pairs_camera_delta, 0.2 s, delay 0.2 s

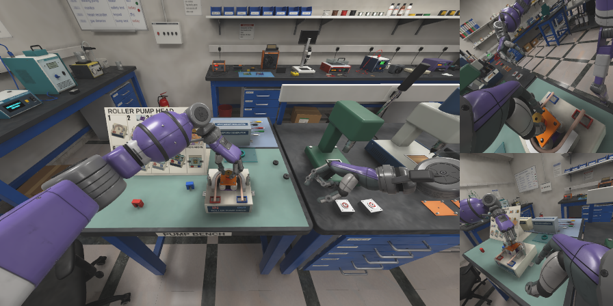R 237 105 427, -68 65 33, -27 -64 72, 26, tips 15 18 124, 15 75 125, 6 44 74, -10 40 66. L -6 71 545, -1 75 66, -94 -23 25, 17, tips 17 -30 124, 24 -60 125, 5 -63 125, -10 -40 59. Base. Head 0 41. Camera 545, 0 -75 -66

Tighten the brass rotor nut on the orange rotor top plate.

R: position x=+0 y=+0 z=+1 rotation rx=+0.0 ry=+0.0 rz=+0.0 thumb thumb_x=+0 thumb_y=+0 thumb_z=+0 index index_x=+0 index_y=+0 index_z=+0 middle middle_x=+0 middle_y=+0 middle_z=+0 ring ring_x=+0 ring_y=+0 ring_z=+0 | L: position x=+2 y=-1 z=+1 rotation rx=+0.2 ry=+7.0 rz=+5.9 grip=+4 thumb thumb_x=+0 thumb_y=+3 thumb_z=+0 index index_x=+0 index_y=-3 index_z=+0 middle middle_x=+0 middle_y=-2 middle_z=+0 ring ring_x=+0 ring_y=+0 ring_z=+1 | base forward=+0 left=+0 turn_left=+0.0
